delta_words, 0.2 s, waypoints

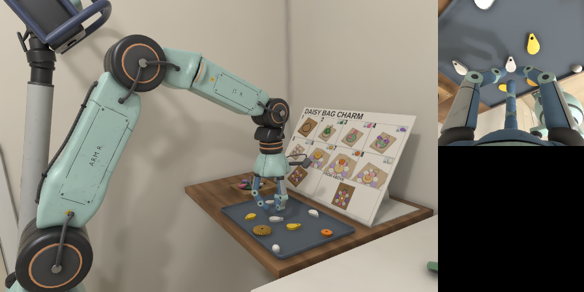R 123 341 753, 1 100 0, -60 0 -80, 20, tips 0 -18 147, 15 9 147, -16 9 146. Base. Camera 390, -2 22 98, 100 7 0

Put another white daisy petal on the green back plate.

R left 2 down 16 tipaway 0 open 1i501500500m501500500 B500500500
